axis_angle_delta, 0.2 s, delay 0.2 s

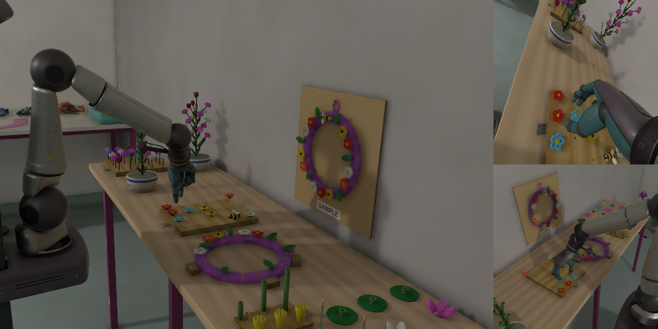R 444 48 81, 0 -1 -100, 49 87 -1, 38, tips 15 20 124, 24 74 125, 6 73 125, -10 41 66, -21 39 60. Base. Camera -92 -1206 557, 51 82 -26, 85 -52 3

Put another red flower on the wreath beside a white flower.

position: -1.1 4.8 -0.8; rotation: 0.02 -0.01 1.00 11.5; gripper: 3.8; thumb: 0.0 0.0 0.0; index: 0.0 0.0 0.0; middle: 0.0 0.0 0.0; ring: 0.0 0.0 0.0; little: 0.0 0.0 0.0
base: 0.0 0.0 0.0
